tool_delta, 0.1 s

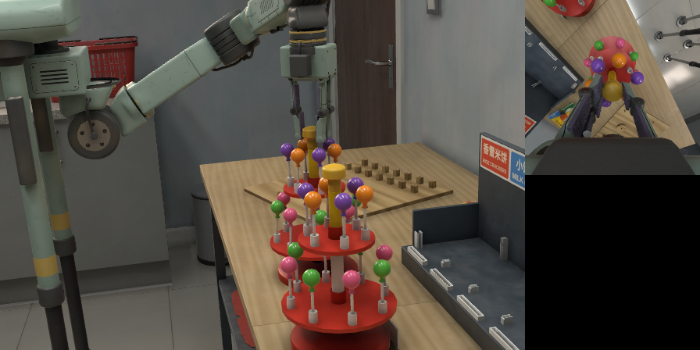R 70 268 1188, 0 100 1, -90 0 45, 31. Base. Camera 544, -2 28 96, 100 6 0

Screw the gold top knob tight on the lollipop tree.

R500499500500500557469 B500500500
